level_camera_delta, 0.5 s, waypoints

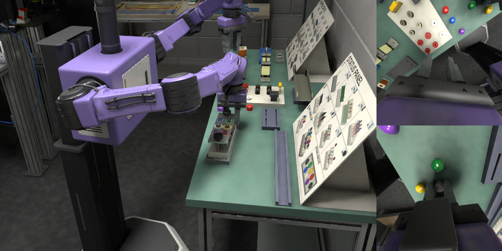R 123 658 1175, 0 100 0, 98 0 -18, 24. L 141 470 1404, 0 100 0, -85 0 -52, 36. Camera 672, -2 49 87, 100 4 0

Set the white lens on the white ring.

R499481500500499500488 L500500500
